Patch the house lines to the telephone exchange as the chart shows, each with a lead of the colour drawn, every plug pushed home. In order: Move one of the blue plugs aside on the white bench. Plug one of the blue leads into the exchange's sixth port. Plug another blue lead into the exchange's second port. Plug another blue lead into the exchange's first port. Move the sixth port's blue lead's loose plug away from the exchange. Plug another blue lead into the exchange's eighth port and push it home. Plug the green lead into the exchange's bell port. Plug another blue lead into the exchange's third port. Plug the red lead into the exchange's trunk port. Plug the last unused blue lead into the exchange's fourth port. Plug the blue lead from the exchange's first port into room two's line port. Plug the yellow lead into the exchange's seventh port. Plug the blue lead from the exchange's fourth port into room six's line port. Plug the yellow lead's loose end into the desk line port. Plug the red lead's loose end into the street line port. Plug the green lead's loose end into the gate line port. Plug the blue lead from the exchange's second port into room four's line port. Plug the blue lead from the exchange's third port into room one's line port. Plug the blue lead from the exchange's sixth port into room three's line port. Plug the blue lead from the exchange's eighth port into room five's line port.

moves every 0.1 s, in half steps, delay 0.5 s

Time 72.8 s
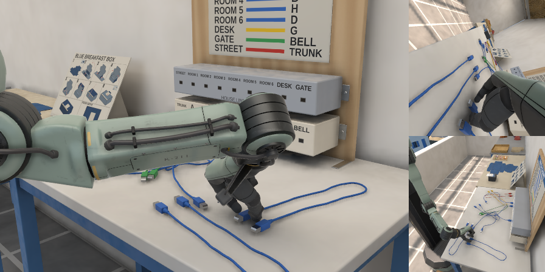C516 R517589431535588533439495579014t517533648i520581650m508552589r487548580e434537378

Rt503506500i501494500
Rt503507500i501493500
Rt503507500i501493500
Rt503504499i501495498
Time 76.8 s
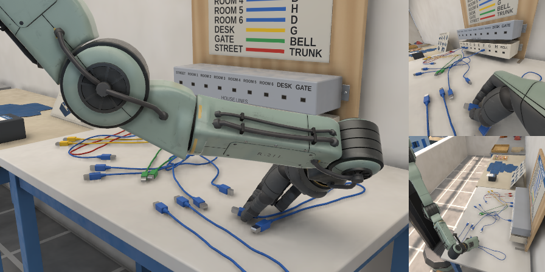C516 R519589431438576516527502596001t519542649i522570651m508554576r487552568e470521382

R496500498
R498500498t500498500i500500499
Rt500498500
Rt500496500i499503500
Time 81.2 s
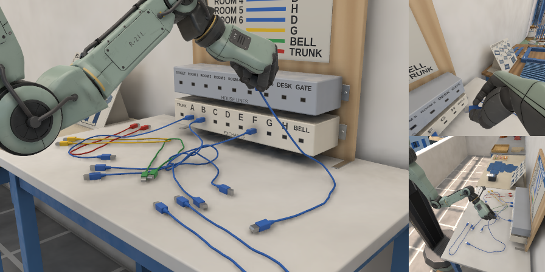C516 R529539482528576558588504453003t520540648i522569650m508554576r487552568e434533403

R507538531500530500500
R507538529500526502500
R510540523500522502500
R514546516500518500500
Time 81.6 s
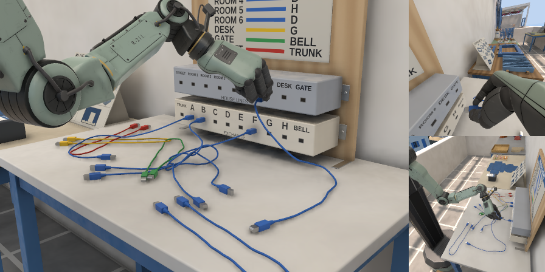C516 R531548492546576545567504425003t520540649i522569650m508554576r487552568e438526418

R519552508500512500500
R524554498
R525550491
R521544490
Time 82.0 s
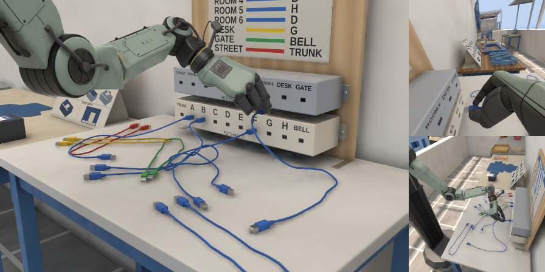C516 R533557499555576534548504413003t520540649i522569650m508554576r487552568e442517431

R513530495
hold
R500502498t501513496i502489497r500500499
R500498498500500502500t501509497i501494498
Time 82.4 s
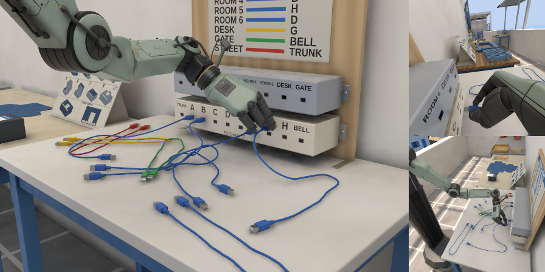C516 R537567500558576529542503409003t520540649i522569650m508554576r487552568e446512436

Rt501507498i501495499
Rm500500501r500500501
hold
R496500498i501493498
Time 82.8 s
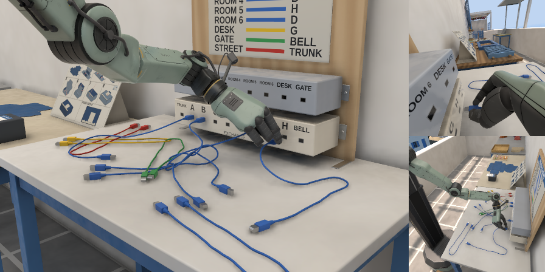C516 R540574499558576530542503409003t520540649i522569650m508554576r487552568e448509438

R492500495
R494500495
hold
hold
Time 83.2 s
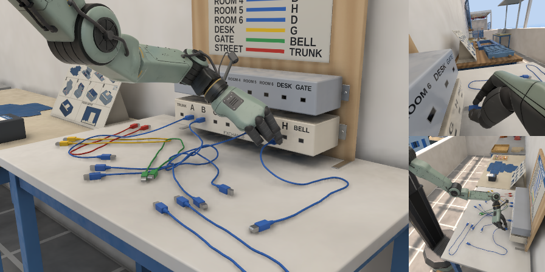C516 R540574499557576530542504409004t521540648i522571650m508554576r487552567e449509437

hold
hold
R498500498
R494500495 B503500500
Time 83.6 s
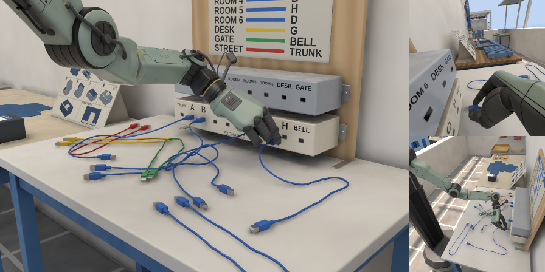C516 R539574498557576529542504409004t521540648i522571650m508554577r487552568e448511436

R489500493 B506500500
R487500491 B509500501
R483502490 B511500501
R479500490 B513500501
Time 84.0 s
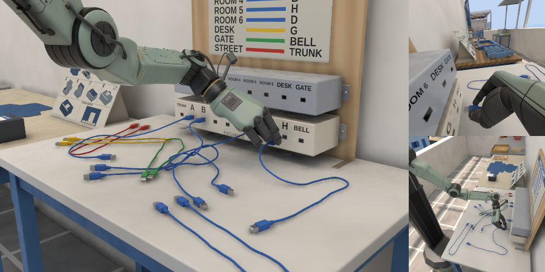C516 R539574498557576529542504409004t521540648i522571650m508554577r487552568e448511436

R477502488 B514500502
R477500488 B513500502
R479500490 B512500501
R483500488 B510500500
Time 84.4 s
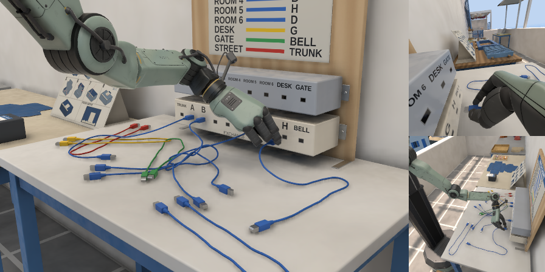C516 R539574497557576529542504409004t521540648i522571650m508554577r487552568e448515435

R491500491 B507500500
R497500494t499506499 B504500500
hold
hold
